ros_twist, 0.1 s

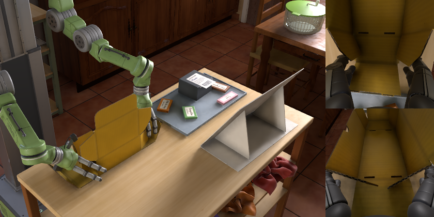R 553 -89 23, 3 76 -64, 100 -3 0, 126, tips 19 -98 129, 18 99 131, -18 99 131, -18 -100 131. L 552 182 38, 10 -15 -98, -99 2 -10, 126, tips 18 73 147, 18 -72 146, -18 -69 147, -18 69 147. Base. Camera 1498 -717 1068, -55 60 -59, 73 69 3

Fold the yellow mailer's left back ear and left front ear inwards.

right_twist: {linear: {x: 0.003, y: -0.002, z: 0.014}, angular: {x: -0.02, y: 0.02, z: 0.03}}
right_gripper: {position: 0.126}
right_thumb: {thumb_x: 0.000, thumb_y: 0.012, thumb_z: 0.013}
right_index: {index_x: 0.000, index_y: -0.013, index_z: 0.001}
right_middle: {middle_x: 0.000, middle_y: 0.000, middle_z: 0.000}
right_ring: {ring_x: 0.000, ring_y: 0.013, ring_z: 0.004}
left_twist: {linear: {x: 0.000, y: 0.000, z: 0.000}, angular: {x: 0.00, y: 0.00, z: 0.00}}
left_gripper: {position: 0.126}
left_thumb: {thumb_x: 0.000, thumb_y: 0.000, thumb_z: 0.000}
left_index: {index_x: 0.000, index_y: 0.000, index_z: 0.000}
left_middle: {middle_x: 0.000, middle_y: 0.000, middle_z: 0.000}
left_ring: {ring_x: 0.000, ring_y: 0.000, ring_z: 0.000}
cmd_vel: {linear: {x: 0.000, y: 0.000}, angular: {z: 0.00}}
